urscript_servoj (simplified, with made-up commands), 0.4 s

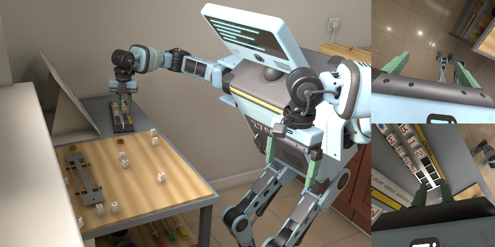R joints 116 86 -70 101 -88 101 -38, 438 -529 77, 2 0 -100, -81 59 -1, 31. L joints 16 127 39 112 128 -90 41, 421 323 229, 0 0 -100, 0 -100 0, 110. Torso joints 287. Base. Camera 1058 786 697, -52 -73 -43, -82 57 3
right: servoj([2.0173, 1.4973, -1.2138, 1.7702, -1.5442, 1.7549, -0.6626])
right: rq_move(183)
left: servoj([0.2860, 2.2160, 0.6806, 1.9634, 2.2364, -1.5694, 0.7159])
left: rq_move(0)
set_torso([0.287])
set_base([0.000, 0.000, 0.0000])

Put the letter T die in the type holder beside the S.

right: servoj([2.0309, 1.4679, -1.2314, 2.0248, -1.4990, 1.7428, 0.0646])
left: servoj([0.2805, 2.2144, 0.6775, 1.9681, 2.2321, -1.5628, 0.7174])
set_torso([0.290])
set_base([0.000, 0.000, -0.0002])
